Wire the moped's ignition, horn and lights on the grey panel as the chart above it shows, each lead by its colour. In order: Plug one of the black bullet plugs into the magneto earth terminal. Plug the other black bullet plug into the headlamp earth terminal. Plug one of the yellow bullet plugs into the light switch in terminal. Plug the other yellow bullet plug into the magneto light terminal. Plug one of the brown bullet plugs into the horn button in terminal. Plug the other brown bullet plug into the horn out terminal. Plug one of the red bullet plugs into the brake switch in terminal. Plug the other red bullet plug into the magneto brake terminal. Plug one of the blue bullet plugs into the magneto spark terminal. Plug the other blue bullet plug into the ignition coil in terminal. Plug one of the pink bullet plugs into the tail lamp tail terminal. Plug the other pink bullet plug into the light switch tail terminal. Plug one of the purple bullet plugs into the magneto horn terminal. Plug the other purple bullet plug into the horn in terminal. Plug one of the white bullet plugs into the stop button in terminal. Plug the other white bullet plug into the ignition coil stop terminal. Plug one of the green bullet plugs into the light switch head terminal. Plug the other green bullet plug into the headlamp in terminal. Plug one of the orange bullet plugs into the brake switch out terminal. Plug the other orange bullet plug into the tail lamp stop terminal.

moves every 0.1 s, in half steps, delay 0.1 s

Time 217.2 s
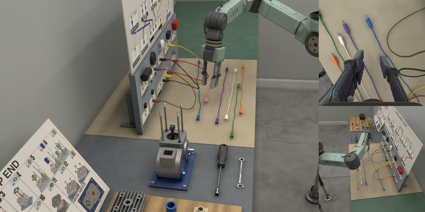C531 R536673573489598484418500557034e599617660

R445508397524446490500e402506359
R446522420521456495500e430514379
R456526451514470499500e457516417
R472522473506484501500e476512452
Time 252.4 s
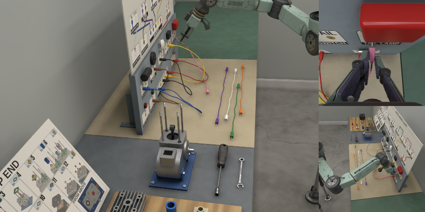C531 R515665680446583513524500597011e634636684

R495498502
R497496501501500503500
R500492500503498506500
R504488502503498511500
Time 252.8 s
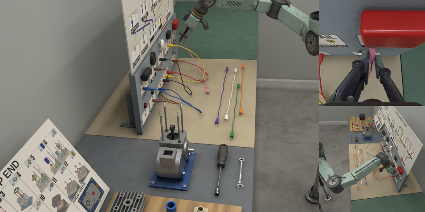C531 R514665680446583513524500597012e634636683

R504484500503498515500e530504508
R504482500504498518500
R504476500504498518500
R500476500504498518500
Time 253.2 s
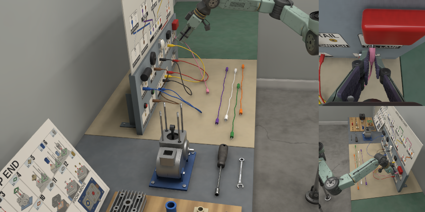C531 R515664680439578514522500598012e639638685

R497482501
R496488500501500510500
R495492502502500505500
hold
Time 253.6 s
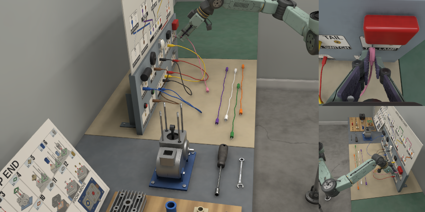C531 R515661680433573514521500598012e642639686

hold
hold
R496500500
R493504501
R490502501
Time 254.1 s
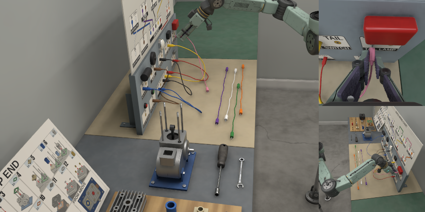C531 R515661680433573515521500598012e642640686

R486500501
R485500503
R482500504
R482500504
